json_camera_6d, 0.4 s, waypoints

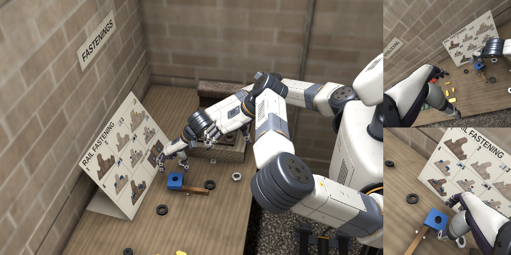R -66 158 1533, 5 85 53, -100 0 9, 74, tips 15 2 125, 23 92 126, 7 91 125, -10 41 66, -21 39 59. L 110 40 1188, 6 75 66, 100 0 -8, 96, tips 15 12 123, 21 -106 124, 4 -106 125, -13 -107 122, -28 -104 102. Base. Camera 1223, -6 -75 -66
{"right": {"position": [-0.066, 0.158, 1.533], "rotation": [-0.079, 0.530, -0.844, -0.996, -0.004, 0.091], "gripper": 0.074, "thumb": [0.015, 0.002, 0.125], "index": [0.023, 0.092, 0.126], "middle": [0.007, 0.091, 0.125], "ring": [-0.010, 0.041, 0.066], "little": [-0.021, 0.039, 0.059]}, "left": {"position": [0.110, 0.040, 1.188], "rotation": [0.060, -0.665, 0.744, 0.997, -0.002, -0.082], "gripper": 0.096, "thumb": [0.015, 0.012, 0.123], "index": [0.021, -0.106, 0.124], "middle": [0.004, -0.106, 0.125], "ring": [-0.013, -0.107, 0.122], "little": [-0.028, -0.104, 0.102]}, "base": [0.000, 0.000, 0.000]}

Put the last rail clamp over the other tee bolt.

{"right": {"position": [-0.065, 0.181, 1.552], "rotation": [-0.079, 0.524, -0.848, -0.996, -0.003, 0.091], "gripper": 0.074, "thumb": [0.015, 0.002, 0.125], "index": [0.023, 0.092, 0.126], "middle": [0.007, 0.091, 0.125], "ring": [-0.010, 0.041, 0.066], "little": [-0.021, 0.039, 0.059]}, "left": {"position": [0.110, 0.040, 1.188], "rotation": [0.060, -0.665, 0.744, 0.997, -0.002, -0.082], "gripper": 0.096, "thumb": [0.015, 0.012, 0.123], "index": [0.021, -0.106, 0.124], "middle": [0.004, -0.106, 0.125], "ring": [-0.013, -0.107, 0.122], "little": [-0.028, -0.104, 0.102]}, "base": [0.000, 0.000, 0.000]}
